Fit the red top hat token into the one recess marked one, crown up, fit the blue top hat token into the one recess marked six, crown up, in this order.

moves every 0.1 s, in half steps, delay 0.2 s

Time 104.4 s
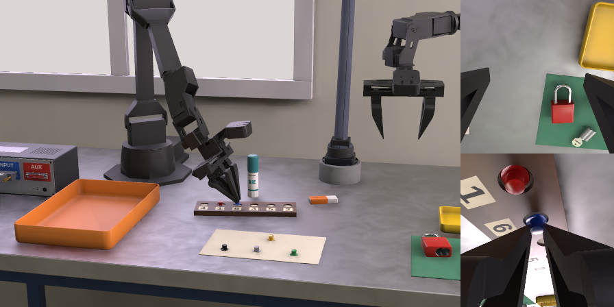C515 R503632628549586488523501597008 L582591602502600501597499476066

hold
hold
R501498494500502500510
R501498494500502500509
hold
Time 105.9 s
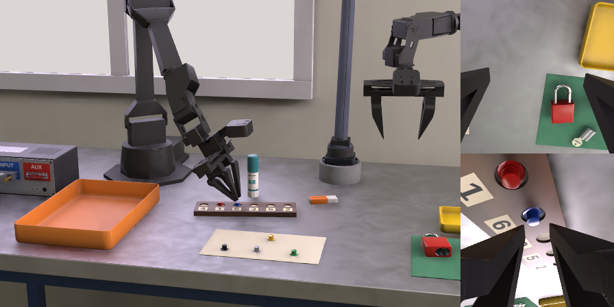C515 R503628628544589491526497597021 L582591602502600501597499476066

R479406463502494540500
R470406461502494542500
R471416465502496540500
R475428468502496540500
R480442471503498534500
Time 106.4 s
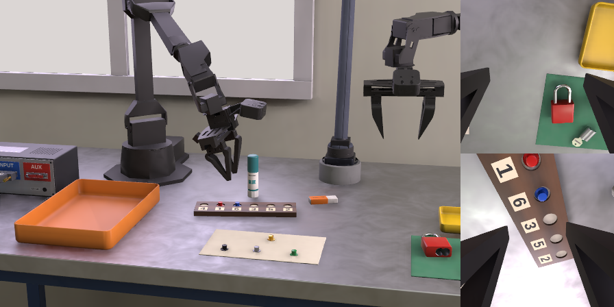C515 R498613623518598497525499597040 L582591602502600501597499476066

R485450474503498526500
R490462480
R497474484
hold
hold
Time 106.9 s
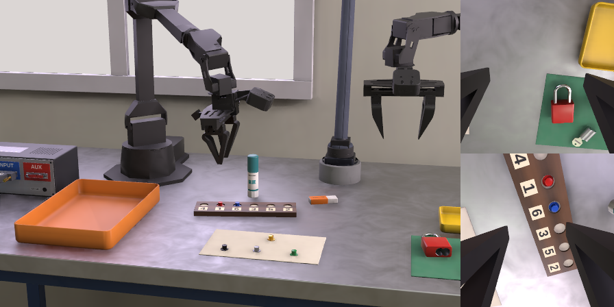C515 R495606619501600500524500597040 L582591602502600501597499476066

hold
hold
hold
hold
hold
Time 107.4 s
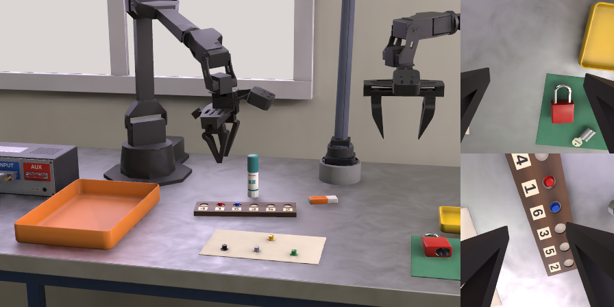C515 R495606619500600500524500597040 L582591602502600501597499476066

hold
hold
hold
hold
hold
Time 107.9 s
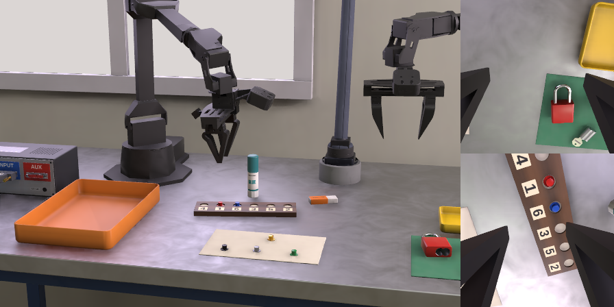C515 R495606619500600500523500597040 L582591602502600501597499476066

done
